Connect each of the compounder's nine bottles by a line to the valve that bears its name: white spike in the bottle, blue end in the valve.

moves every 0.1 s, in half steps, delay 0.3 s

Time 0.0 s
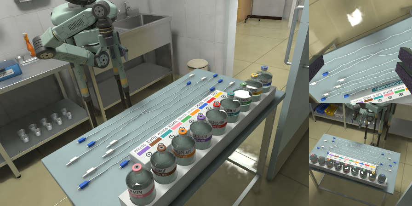C532 R436600512500600500594500535120e354575521

hold
B504502500
B514506499
B528511498
B541516497
B550519496
B555522496
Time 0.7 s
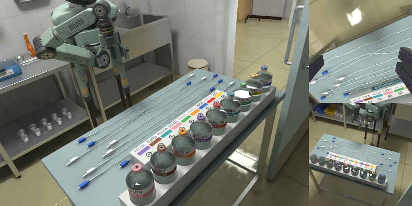C532 R439600509500600500594500535120e356575520

B556522496
B553521496
B547518496
B537514497
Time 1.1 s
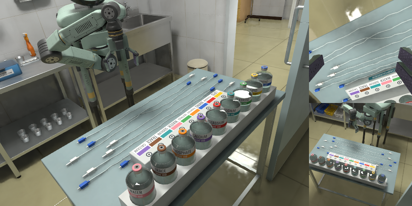C532 R453600491500600500594500534120e368575504

B524510498
B509504499
hold
hold
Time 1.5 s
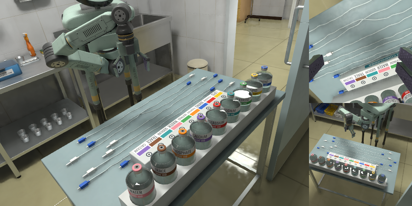C532 R465601474500600500594500533120e383575486

hold
hold
hold
hold
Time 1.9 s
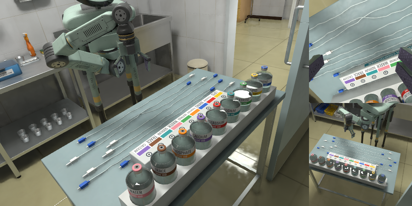C532 R465600475500600500594500533120e383575486

R499506483499506496460
R498514464501516492460
R494526436503524488460
R494532416503530485460
R491536401503534485460
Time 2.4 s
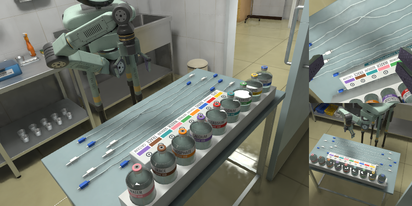C532 R465601472502600500595498530118e382577486

R490534399503534488460e488530491
R489536397501534489460e495524491
R487534399500534490460e501520489
R487532399501534492460e506520485
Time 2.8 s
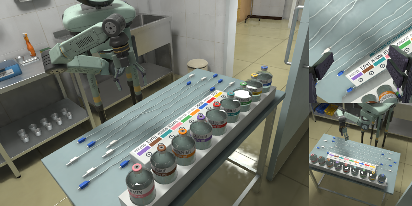C532 R464607457511599501599489511090e379582484

R487530399500534493464e512516483
R487532399499534496500
R488532396498534497500
R489532397496536498500
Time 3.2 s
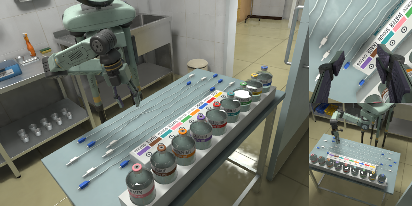C532 R461614436518598500597482486053e379587481

R490536399496536501500
R494542401492538503500
R502548405491536505500
R511560413489534506500
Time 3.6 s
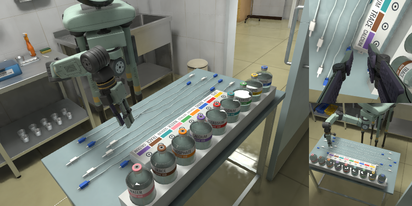C532 R459621414520598495590479462027e385590477

R520568424488530507500
R524568443488524504500
R525564460490518500500
R519550475492512499500
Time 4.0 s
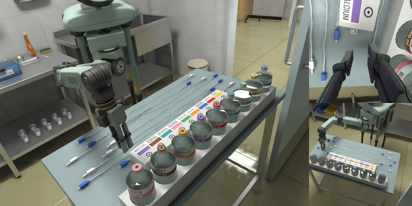C532 R459631394515598486578480441027e395594471

R513538487494508499500
R508520494
hold
hold
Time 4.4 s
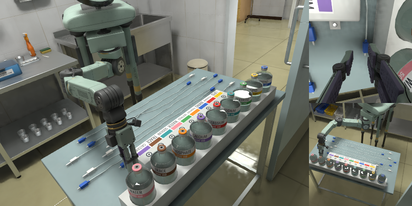C532 R463645385511597479570477432027e400599468

hold
hold
R505512494
R510526487
R512538486
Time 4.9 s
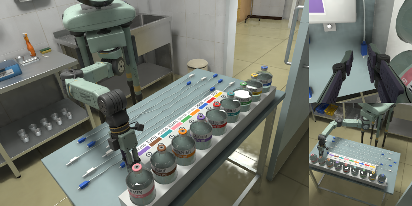C532 R464647384511597477568476431027e400600467

R512540486
R509538485500500500500
R507534490
R504526495
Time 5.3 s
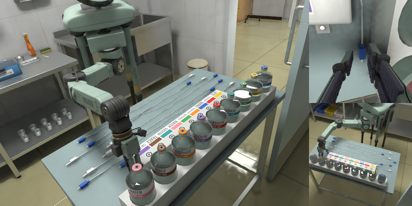C532 R466653382511597477568476431027e403603466

R502516496
R502510496
hold
hold
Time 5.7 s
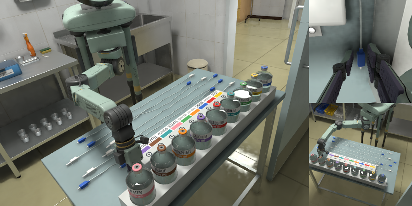C532 R467659380511597478568476431026e405606465

R503502500500500500474
hold
hold
hold
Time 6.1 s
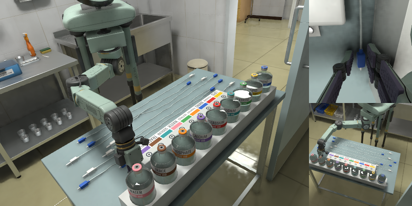C532 R467660380511597477568476431026e405607465

hold
hold
hold
hold
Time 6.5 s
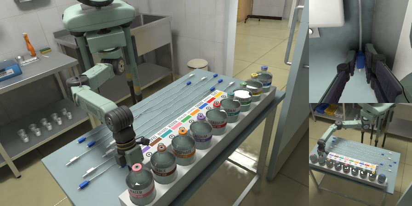C532 R467660380511597477568476431015e405607465

hold
hold
R495478506509500498500
R489454516519500495500
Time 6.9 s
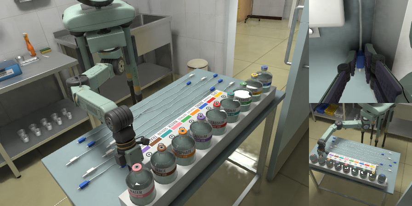C532 R467660380511597477568476431014e405607465

R481436527527494492500
R474430538531490488500
R468432547533486484500
R468438553532484483500
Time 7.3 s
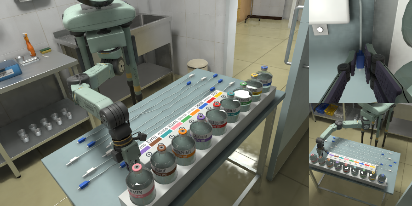C532 R466654382513598486568481429014e407605465

R469446554531482481500
R473448556531482478500
R476452561530484477500
R479458561529488475500
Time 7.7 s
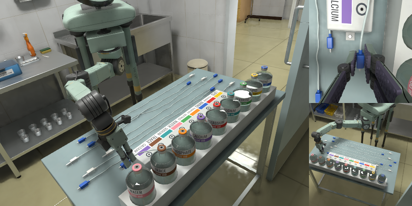C532 R458639393526596513575489434014e407601465

R484458565528490474500e462504509
R493460566529494472500e455506514
R503464566528500471500e445518514
R512470561527506469500
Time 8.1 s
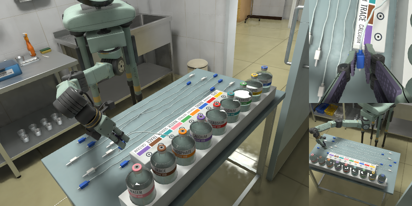C532 R455630404538586532578488439014e403602466

R520476555522514470500
R528482549520522474500
R532488538517528477500
R535494529516532478500
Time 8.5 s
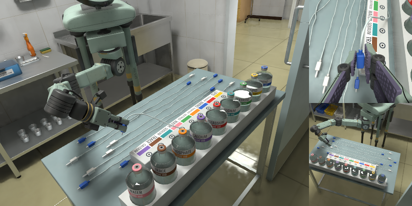C532 R456623418555569546575483436014e391605469

R534498522513536480500
R534502514511536484500
R530506507509536485500
R528510504507538487500e451526538
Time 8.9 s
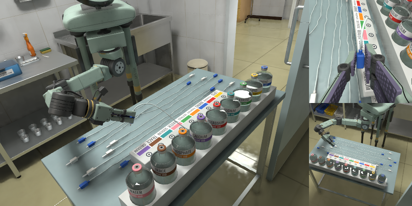C532 R462620425574554540557481420014e377614475

R526510500507540487500
R523510497507538490500
R521514494507538490500
R517518492506538488500
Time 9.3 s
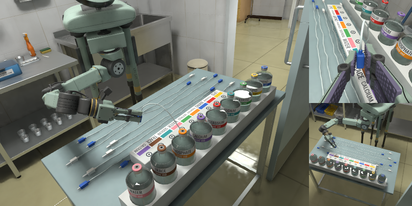C532 R469622427587544521531482407014e366622483

R514516489505538486500
R510518487504538489500
R509520485504538489500
R505520484504538489500
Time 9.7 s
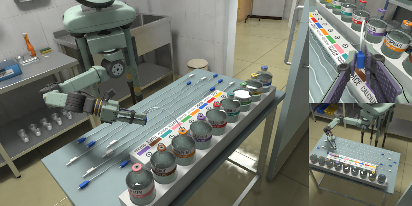C532 R473625426593536498503485401014e358626491

R504520482503538488500
R500522480503538488500
R497524480502538486500
R494524476502538486500
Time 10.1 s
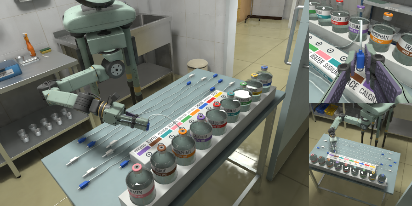C532 R474629422592529473475489404014e352625498

R492524473501536484500
R492526471499534483500
R493524468496532485500e547426469
R494522466496528488500e532478466
